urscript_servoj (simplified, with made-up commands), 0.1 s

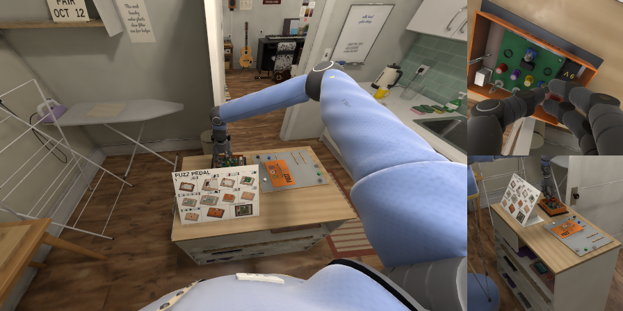R joints 92 18 -117 92 -62 -9 58, 816 -32 106, 17 -2 -99, -25 97 -7, 0, tips 0 -12 176, 15 14 178, -15 8 176. Torso joints 864. Base. Camera 138 -15 860, 68 -9 -73, -13 -99 0
servoj([1.6116, 0.3153, -2.0487, 1.6025, -1.0792, -0.1509, 1.0201])
rq_move(255)
set_thumb([0.000, -0.012, 0.176])
set_index([0.015, 0.014, 0.178])
set_middle([-0.015, 0.008, 0.176])
set_torso([0.864])
set_base([0.000, 0.000, 0.0000])

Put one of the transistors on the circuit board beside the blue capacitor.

servoj([1.6053, 0.3138, -2.0478, 1.5923, -1.0786, -0.1429, 1.0174])
set_thumb([0.000, -0.009, 0.175])
set_index([0.015, 0.008, 0.176])
set_middle([-0.015, 0.008, 0.177])
set_base([0.000, 0.000, -0.0006])
